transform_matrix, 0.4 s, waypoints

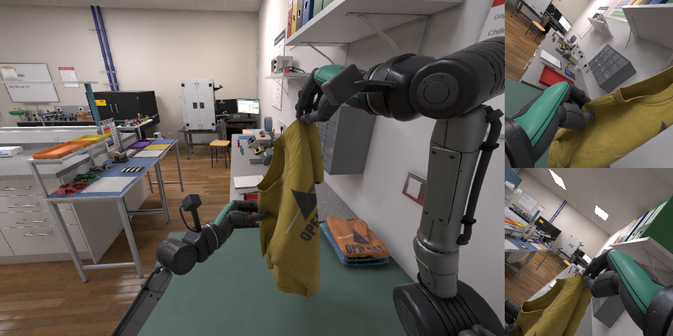R 471 -142 1442, 69 16 -71, 69 17 71, 0, tips 16 48 121, 22 59 125, 4 57 123, -12 54 122, -27 56 109. L 512 -79 1206, 9 -99 -10, -100 -9 0, 0, tips 15 -46 121, 20 -58 125, 4 -55 124, -12 -53 121, -28 -55 110. Base. Head -5 22. Camera 97 -8 1502, 92 -8 -38, -9 -100 0
right matrix: -0.235 0.686 0.688 0.471 0.972 0.169 0.163 -0.142 -0.004 0.708 -0.707 1.442; gripper: 0.000; thumb: 0.016 0.048 0.121; index: 0.022 0.059 0.125; middle: 0.004 0.057 0.123; ring: -0.012 0.054 0.122; little: -0.027 0.056 0.109
left matrix: 0.008 -0.996 0.094 0.512 -0.102 -0.094 -0.990 -0.079 0.995 -0.002 -0.102 1.206; gripper: 0.000; thumb: 0.015 -0.046 0.121; index: 0.020 -0.058 0.125; middle: 0.004 -0.055 0.124; ring: -0.012 -0.053 0.121; little: -0.028 -0.055 0.110
base: 0.000 0.000 0.000
head: -0.089 0.385

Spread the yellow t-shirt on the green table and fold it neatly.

right matrix: -0.235 0.686 0.689 0.472 0.972 0.169 0.163 -0.144 -0.004 0.708 -0.707 1.443; thumb: 0.018 0.064 0.112; index: 0.020 0.044 0.119; middle: 0.005 0.053 0.122
left matrix: -0.007 -0.995 0.100 0.512 -0.127 -0.098 -0.987 -0.075 0.992 -0.019 -0.125 1.209; thumb: 0.018 -0.064 0.112; index: 0.020 -0.043 0.119; middle: 0.004 -0.050 0.121; little: -0.028 -0.054 0.110
head: -0.090 0.386
